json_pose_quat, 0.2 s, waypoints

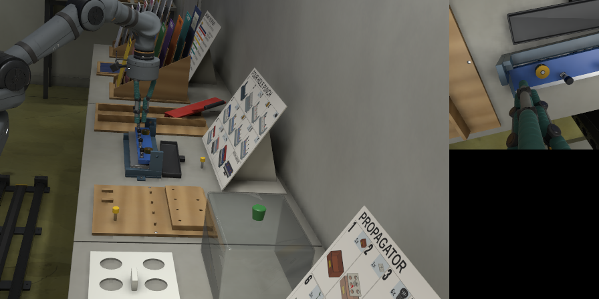R 517 438 81, 0 0 -100, 50 -87 0, 12. Base. Camera 392 -1521 742, 19 92 -35, 98 -16 12
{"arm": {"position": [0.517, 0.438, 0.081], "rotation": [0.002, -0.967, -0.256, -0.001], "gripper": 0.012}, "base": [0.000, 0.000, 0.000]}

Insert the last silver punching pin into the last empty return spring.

{"arm": {"position": [0.516, 0.437, 0.079], "rotation": [0.003, -0.965, -0.261, 0.000], "gripper": 0.003}, "base": [0.000, 0.001, 0.000]}
